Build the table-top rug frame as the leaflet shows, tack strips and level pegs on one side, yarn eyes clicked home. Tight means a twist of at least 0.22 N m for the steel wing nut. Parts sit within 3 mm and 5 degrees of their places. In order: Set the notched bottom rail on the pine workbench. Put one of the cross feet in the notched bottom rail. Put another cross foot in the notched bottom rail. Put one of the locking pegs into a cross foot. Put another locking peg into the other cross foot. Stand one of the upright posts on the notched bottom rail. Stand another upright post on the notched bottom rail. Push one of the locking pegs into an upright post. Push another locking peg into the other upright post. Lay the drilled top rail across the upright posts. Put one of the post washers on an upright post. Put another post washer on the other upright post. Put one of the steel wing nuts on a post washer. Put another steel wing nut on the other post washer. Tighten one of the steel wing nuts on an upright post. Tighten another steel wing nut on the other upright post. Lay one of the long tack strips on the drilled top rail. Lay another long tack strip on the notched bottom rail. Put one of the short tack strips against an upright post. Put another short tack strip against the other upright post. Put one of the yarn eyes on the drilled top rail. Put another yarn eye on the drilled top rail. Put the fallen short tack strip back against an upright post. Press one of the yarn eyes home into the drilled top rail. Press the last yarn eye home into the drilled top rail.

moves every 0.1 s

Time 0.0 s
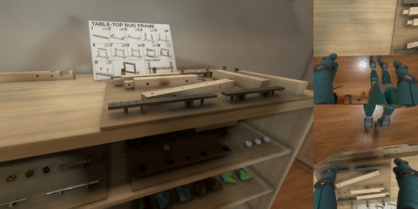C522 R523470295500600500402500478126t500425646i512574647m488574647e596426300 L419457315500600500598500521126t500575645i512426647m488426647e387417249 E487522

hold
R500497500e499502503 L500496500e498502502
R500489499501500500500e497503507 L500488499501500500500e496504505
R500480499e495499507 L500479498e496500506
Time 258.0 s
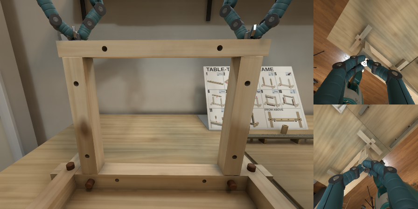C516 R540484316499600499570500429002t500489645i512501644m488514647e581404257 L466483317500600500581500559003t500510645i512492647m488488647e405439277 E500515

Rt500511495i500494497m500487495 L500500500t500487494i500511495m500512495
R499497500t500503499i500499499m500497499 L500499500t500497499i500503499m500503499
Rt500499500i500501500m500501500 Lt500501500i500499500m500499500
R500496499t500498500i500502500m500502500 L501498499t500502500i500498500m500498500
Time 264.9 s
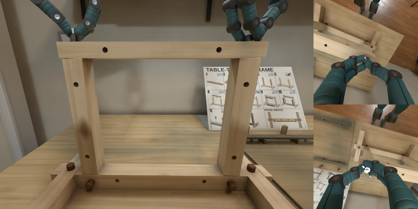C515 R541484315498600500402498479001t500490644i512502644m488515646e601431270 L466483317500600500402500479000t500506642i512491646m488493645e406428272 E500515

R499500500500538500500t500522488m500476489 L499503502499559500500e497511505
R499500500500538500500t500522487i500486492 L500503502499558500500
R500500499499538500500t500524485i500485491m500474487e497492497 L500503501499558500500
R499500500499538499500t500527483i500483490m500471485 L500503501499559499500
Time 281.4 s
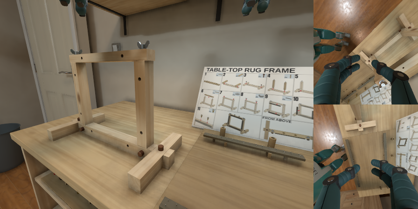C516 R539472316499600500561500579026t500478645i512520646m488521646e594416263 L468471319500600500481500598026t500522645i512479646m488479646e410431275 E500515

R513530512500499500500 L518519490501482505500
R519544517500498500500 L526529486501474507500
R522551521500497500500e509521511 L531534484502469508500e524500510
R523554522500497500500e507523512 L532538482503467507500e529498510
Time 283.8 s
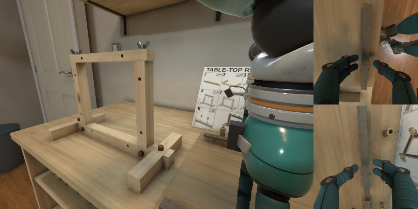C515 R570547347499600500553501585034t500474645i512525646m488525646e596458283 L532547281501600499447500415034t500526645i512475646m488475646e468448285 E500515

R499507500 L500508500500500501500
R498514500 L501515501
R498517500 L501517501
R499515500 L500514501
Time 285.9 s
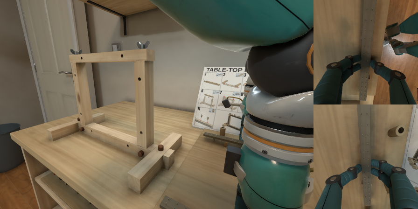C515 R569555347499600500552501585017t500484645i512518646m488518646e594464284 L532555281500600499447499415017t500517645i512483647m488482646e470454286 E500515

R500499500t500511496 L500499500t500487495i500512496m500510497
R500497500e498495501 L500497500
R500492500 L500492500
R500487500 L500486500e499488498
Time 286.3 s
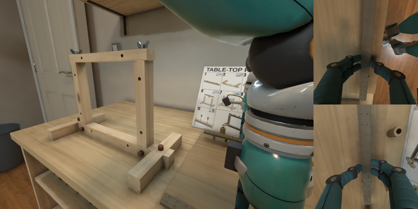C515 R569553347499600500552501585017t500484645i512518646m488518647e594462284 L532553281500600499447499415017t500517645i512483647m488482646e470453286 E500515

R500481500 L500479500
R500476500 L500472500
R500473494500496500500 L491470506503499499500
R500472483500488500500 L475473517509498497500
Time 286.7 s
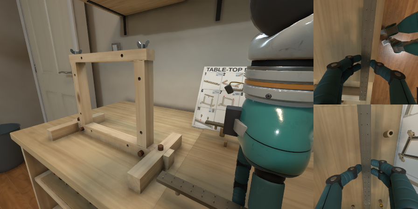C516 R569542345499600500548500588017t500484645i512518646m488518647e597456282 L529541283502600503448503414017t500517645i512483647m488482646e466444285 E500515

R500475472500479500500 L462478526514497496500
R501479463500472500500e525477477 L455482531517496495500e464463492
R501485462499471500500e523480477 L452484532518495494500
R501488468499475500500 L452485533519495494500
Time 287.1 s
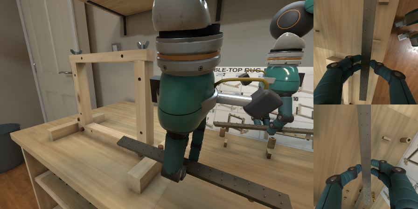C515 R570534330499600500510500600017t500484645i512518646m488518647e607446273 L509533297509595529455530416017t500517645i512483647m488483646e450429282 E500515

R500493479499484500500 L452487533518495495500
R500496491500493500500 L452486534519495495500
L452486534519495494500
L452486533519496494500
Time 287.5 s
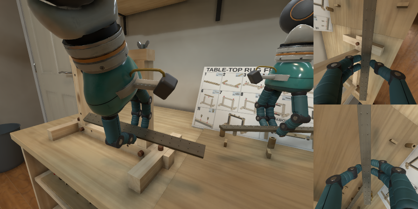C515 R570532326499600501499499600017t500484645i512518646m488517647e610444269 L489527313514583554465556425017t500517645i512483647m488483646e430426279 E500515

L456487530517496495500
L465490525514497496500e460510492
L477493517510498497500e476508494
L490496507
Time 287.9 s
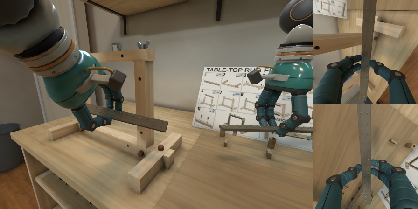C515 R570533326499600500500500600017t500484645i512518646m488517647e610444269 L475523322516571569472570435017t500517645i512483647m488483646e412430276 E500515

R500501500
hold
hold
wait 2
L501501501
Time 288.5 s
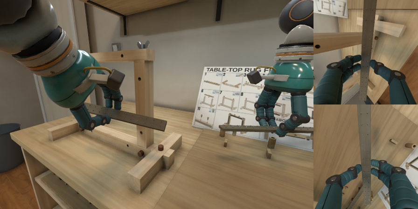C515 R570533326499600500500500600017t500484645i512518646m488517647e610444269 L475522322516571569472570435017t500517645i512483647m488483646e411430276 E500515

hold
hold
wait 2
B500502499
B500505497
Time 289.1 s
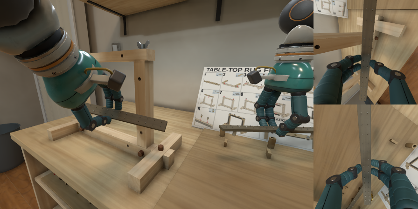C515 R570533326499600500500500600017t500484645i512518646m488517647e610444269 L476523323516571569472570435017t500517645i512483647m488483646e411430276 E500515

B500509494
B500512492
B500515491
B500517490
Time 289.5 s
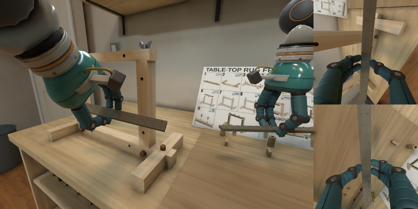C515 R570533326499600500500500600017t500484645i512518646m488517647e610444269 L476523323516571569472570435017t500517645i512483647m488483646e412430276 E500515

B501520488
B501523486
B500525484
B500527483
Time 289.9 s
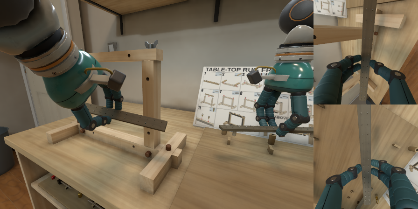C516 R570533326499600500500500600017t500484645i512518646m488517647e610444269 L476523323516571569472570435017t500517645i512483647m488483646e412430276 E500515

B501529482
B501531481
B501533480
B501534479
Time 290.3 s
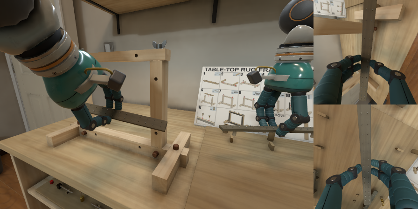C515 R570533326499600500500500600017t500484645i512518646m488517647e609444268 L476523323516571569472570435017t500517645i512483647m488483646e410430276 E500515

Li500511497m500510496 B501535478
B501537477
B501538477
B501539476
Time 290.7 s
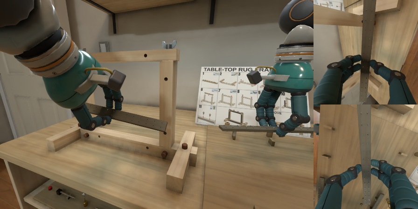C515 R570533326499600500500500600017t500484645i512518646m488517647e609444268 L476523323516571569472570435017t500517645i512483647m488483646e410430277 E500515

B501539476
B501539475
B502539475
B502539476
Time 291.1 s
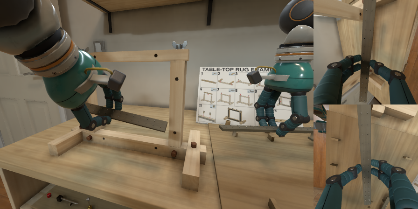C515 R570533326499600501500499600017t500484645i512518646m488517647e609444268 L476523323516571569472570435017t500517645i512483647m488483646e410430277 E500515

B501539476
B501539476
B501538477
B501536478
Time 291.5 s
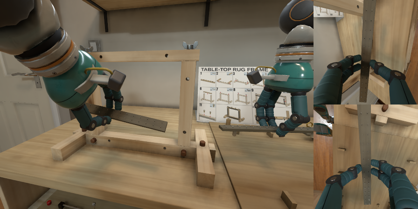C515 R570533326499600501500499600017t500484645i512518646m488517647e610444269 L476523323516571569472570435017t500517645i512483647m488483646e412430276 E500515

B501535478
Rm500489496 B501533479
B501532480
B501530481
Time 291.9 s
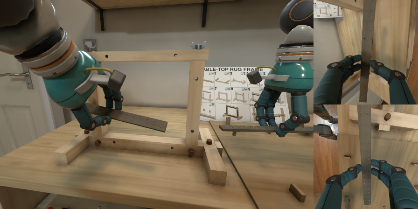C515 R570533326499600500500500600017t500484645i512518646m488517647e610444269 L476523323516571569472570435017t500517645i512483647m488483646e412430276 E500515

B501528482
B500526484
B500524486
B500522487
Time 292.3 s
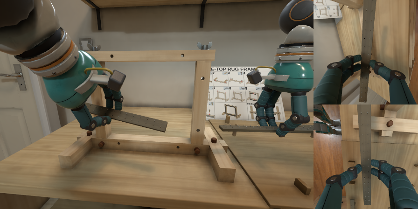C515 R570533326499600500500500600017t500484645i512518646m488517647e610444269 L476523323516571569472570435017t500517645i512483647m488483646e412430276 E500515

B501519488
B501516490
B500513492
B500510494
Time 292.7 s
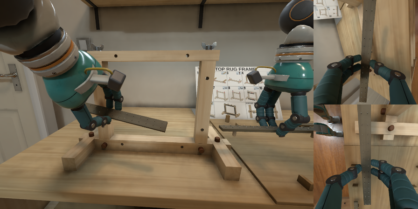C516 R570533326499600500500500600017t500484645i512518646m488517647e610444269 L476523323516571569472570435017t500517645i512483647m488483646e412430276 E500515

B500507495
B500504497
hold
hold
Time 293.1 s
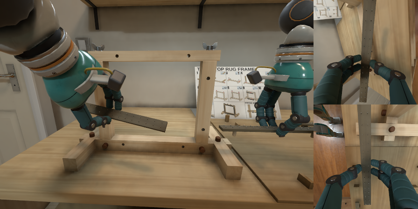C515 R570533326499600500500500600017t500484645i512518646m488517647e610444269 L476523323516571569472570435017t500517645i512483647m488483646e412430276 E500515

hold
hold
hold
R489501499509501500500 L507489502507498498500
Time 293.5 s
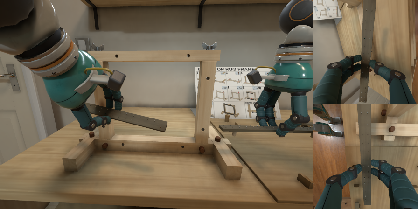C515 R570533326499600500500500600017t500484645i512518646m488517647e610444269 L476523323516571569472570435017t500517645i512483647m488483646e412430276 E500515

R479503499518503500500 L514478504515496495500
R472503498523503501500 L518472504519496494500
R469504497525503501500 L520470505521495493500e520507512
R467504497525503502500 L521469506522495493500e527506513
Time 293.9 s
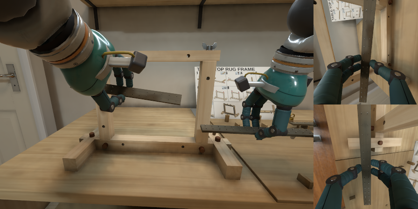C515 R557534325500593536505464593017t500484645i512518646m488517647e611442268 L484509325516545588484589457017t500517645i512483647m488483646e417433280 E500515

R467505497526503502500 L521468506522495493500e530506512
R466505498527504502500 L521468506522495493500e531508512
R463505499529504502500 L523466507524494492500e536510512
R459506499532505502500 L524464509525494491500t500488495i500512495e540512510
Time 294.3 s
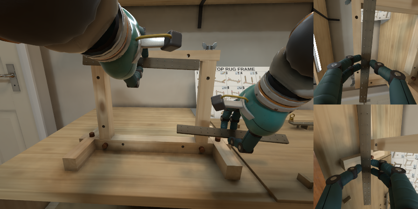C515 R542537325501572570510430571017t500484645i512518646m488517647e605450276 L494494329512511599497599489017t500517645i512483647m488483646e431436285 E500515

R456504500535505503500 L519471514519495493500
R455507499535504503500 L510487518510497497500
R456507499535504502500e434564524 L503496518
R457507498535505502500e430560514 L500500514
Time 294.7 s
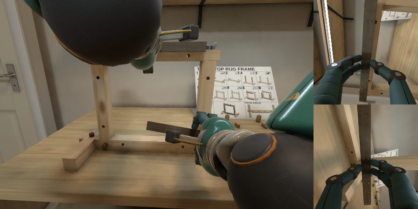C515 R526538325505534594516407533017t500484645i512518646m488517647e581475289 L498488335508497600502600502017t500517646i512484647m488483646e438439286 E500515

R463506497530504502500e445555502 L500500508
R472504497522503502500e481562487
R483503499515502501500e504558481
R495502500e507532488
